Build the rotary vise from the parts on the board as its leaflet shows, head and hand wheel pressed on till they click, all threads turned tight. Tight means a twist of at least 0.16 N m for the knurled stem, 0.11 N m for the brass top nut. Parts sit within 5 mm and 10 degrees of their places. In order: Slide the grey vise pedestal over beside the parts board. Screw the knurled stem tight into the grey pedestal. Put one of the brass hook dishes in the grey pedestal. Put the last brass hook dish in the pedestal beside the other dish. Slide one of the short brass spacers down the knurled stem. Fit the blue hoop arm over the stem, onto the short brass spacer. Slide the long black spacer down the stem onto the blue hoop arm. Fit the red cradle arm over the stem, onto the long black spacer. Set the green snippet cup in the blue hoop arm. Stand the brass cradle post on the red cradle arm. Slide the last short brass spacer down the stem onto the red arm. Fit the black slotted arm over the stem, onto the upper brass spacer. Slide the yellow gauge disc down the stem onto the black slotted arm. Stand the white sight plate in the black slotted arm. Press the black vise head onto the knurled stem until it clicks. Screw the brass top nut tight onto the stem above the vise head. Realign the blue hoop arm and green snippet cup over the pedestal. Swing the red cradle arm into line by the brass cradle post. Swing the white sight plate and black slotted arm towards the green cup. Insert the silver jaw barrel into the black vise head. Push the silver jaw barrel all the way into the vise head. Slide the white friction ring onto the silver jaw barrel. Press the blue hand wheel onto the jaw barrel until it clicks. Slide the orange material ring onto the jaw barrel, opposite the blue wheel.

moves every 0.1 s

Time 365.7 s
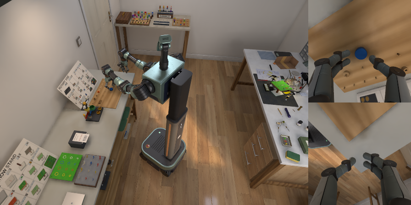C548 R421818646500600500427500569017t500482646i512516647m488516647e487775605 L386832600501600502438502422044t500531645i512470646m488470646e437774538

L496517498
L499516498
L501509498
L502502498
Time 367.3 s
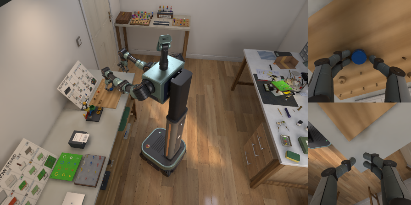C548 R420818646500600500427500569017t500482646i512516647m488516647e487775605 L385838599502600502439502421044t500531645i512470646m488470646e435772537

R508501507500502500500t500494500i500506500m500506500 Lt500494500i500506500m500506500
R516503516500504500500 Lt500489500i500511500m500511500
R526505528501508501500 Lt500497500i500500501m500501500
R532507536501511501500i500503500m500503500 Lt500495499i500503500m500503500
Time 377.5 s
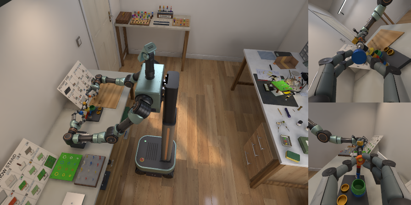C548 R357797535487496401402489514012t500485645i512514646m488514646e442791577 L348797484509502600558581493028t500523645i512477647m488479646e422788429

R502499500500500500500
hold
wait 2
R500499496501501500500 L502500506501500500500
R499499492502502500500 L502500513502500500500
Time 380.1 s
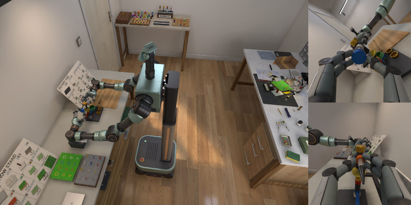C548 R354796513485497401402488515012t500485645i512514646m488514646e442793563 L348798491508500600558581495028t500523645i512477647m488479646e423790433

Rt500511496i500492497m500490496 L500499499501502500500t500488496i500511497m500507498
R501500500t500520490i500485493m500483492 L499499499501504500500t500484494i500514495m500510496
Rt500525487i500480491m500479490 L501497499t500483494m500511496
Rt500526486m500479490 L504496499500502500500t500483494i500515495
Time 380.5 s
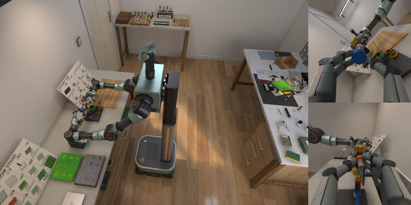C548 R353796513485497401402489515011t500485645i512513646m488513645e442793563 L348798491511499599558581494027t500523645i512477647m488480646e420787434

Rt500527485i500479490m500478489 L507495499t500482493m500511496
L506495501i500516495
L504497504
Rt500527485m500477489 L503498507
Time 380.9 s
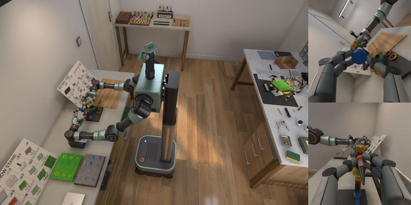C548 R354796513485497401402489515010t500486644i512513646m488513645e442793563 L350796491512499599558581493027t500522645i512477647m488480646e422789433

L503499508
L502500507
hold
L501498501
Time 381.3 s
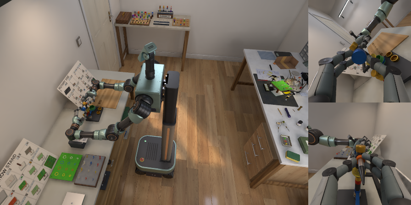C548 R354796513485497401402489515010t500486644i512513646m488513645e442793563 L350796494513499599558581493027t500522645i512477647m488480646e422790435

hold
hold
R501500498
R501500497 L501499501
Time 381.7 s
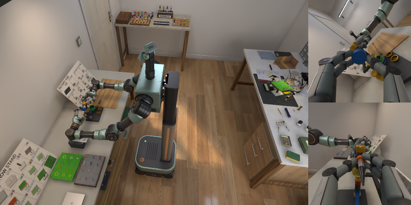C548 R353796513485497401402489515010t500486644i512513646m488513645e442793563 L350796494513499599558581493027t500522645i512477647m488480646e423790435

R501500496 L502499503
R501500494 L502499504
R500500492 L502499504t500480492i500517495m500512496
R500500491 L502499506t500478491i500519494m500515495
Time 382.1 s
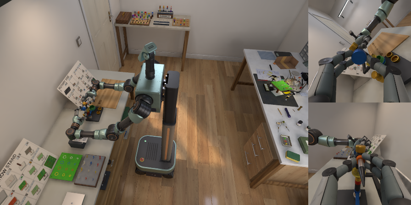C548 R353796513485498401402488515010t500486644i512513645m488513645e442793563 L350796495512499599558581493026t500522645i512477647m488480645e423790435

R500500489i500478490m500478491 L502499507t500475489i500522492m500517494
R500500488 L502499508t500474488i500523492m500518494
R500500487 L502498509
Lt500473488m500519494
L502498508i500523492
Lt500472487m500519493
hold
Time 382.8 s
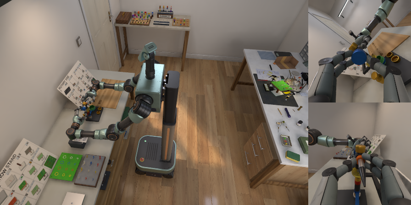C548 R353796513484498401402488516010t500486644i512513645m488513645e442793563 L351796495512500599558581493026t500522644i512477646m488481645e423790436

R500500486
R500500487
R501499489 L501498506
R501499492 L501498504
R501499495 L501498502
R502499497 L501498501
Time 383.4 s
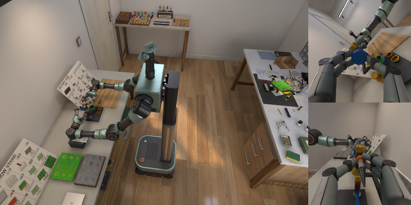C548 R353796513485498401402489516010t500486644i512513646m488513646e442793563 L350796495512499599558581493026t500522644i512477646m488481645e423790436

R502499498 L501498500
R502499499 L501499499
hold
R502499499 Lt500475489i500522492m500518494
Lt500481493i500517494m500513496
hold
Rt500521490i500483493m500483493 Lt500485495i500513496m500510497
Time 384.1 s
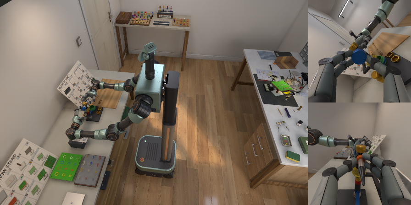C548 R354796513485498401402489515010t500486644i512513646m488513646e442793563 L350796495512499599558581493026t500522645i512477647m488480645e423790436

Rt500507497i500494498m500494498 Lt500495498i500505499m500504499
Rt500499500i500501500m500501500 Lt500500499i500499500m500499500
Rt500498500i500502500m500502500 Lt500501500i500498500m500498500
Rt500497500i500503500m500503500 Lt500502500i500497500m500497500
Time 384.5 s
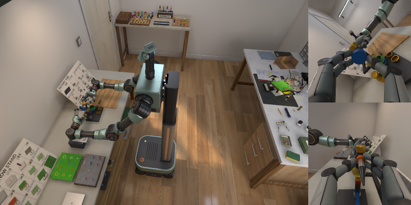C548 R354796513485498401402489515015t500484644i512516646m488516646e442793563 L350796495512499599558581493031t500524645i512475647m488478646e423790435

Rt500496500i500504500m500504500 Lt500503500i500496500m500496500
Rt500493500i500506500m500507500 Lt500507500i500495500m500493500
R501499500t500495501i500507500 Lm500493501
Ri500504500m500504500
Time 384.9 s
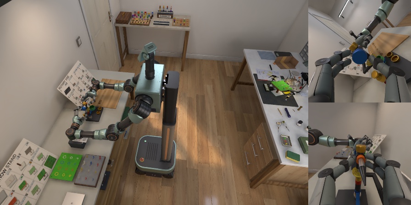C548 R354797513485498401402489515027t500478645i512522646m488522646e442793563 L350796495512499599558581493043t500531645i512470647m488472646e423790435

Rt500498501i500501500m500501500
hold
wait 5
R502499502 L501498499
R503499509 L500498492
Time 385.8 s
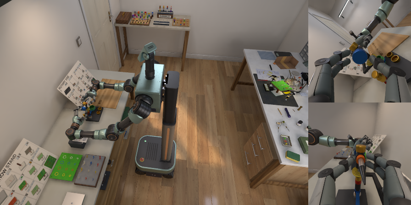C548 R354796514485498401402489515029t500476646i512523646m488523646e442793563 L350796494513499599558581493044t500532645i512470647m488470647e423790435

R504499517 L500499484
R505499525 L499499478
R505498529 L498498475
R505499532 L498495474
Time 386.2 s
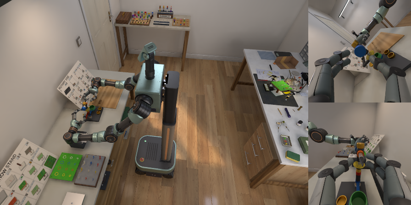C548 R355796525485498401402489515029t500476646i512522646m488523646e443793569 L349796484512499599558581493044t500532645i512470647m488470647e421788431

R506498533 L498492475
R506495532 L498490480
R506492529 L500491485
R504490523 L501494493
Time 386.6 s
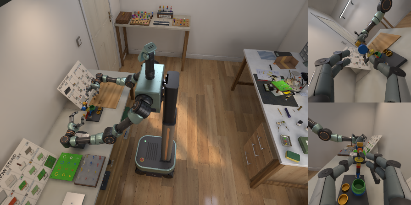C548 R357795538485498401402489515029t500476646i512522646m488523646e444792577 L348793476512499599558581493044t500532645i512470647m488470647e420785426

R504490516
R503494508
R502497503
hold
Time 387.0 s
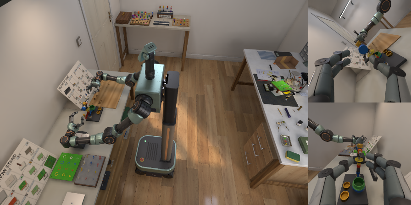C548 R358793541485498401402489515029t500476646i512522646m488523646e444792580 L347793476512499599558581493044t500532645i512470647m488470647e419784426

hold
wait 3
L502498501
hold
hold
